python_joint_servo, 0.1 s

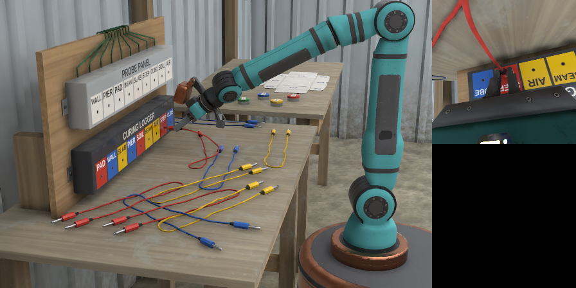R joints 4 -7 124 -37 17 45, 708 -82 77, 72 -23 -65, 30 95 0, 15. Camera 594 1914 637, -1 -95 -30, -100 1 -1
arm.servo_j([0.065, -0.115, 2.163, -0.650, 0.302, 0.785])
arm.gripper.move(0.015)

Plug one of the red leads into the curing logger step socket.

arm.servo_j([0.068, -0.102, 2.152, -0.647, 0.299, 0.781])
arm.gripper.move(0.007)
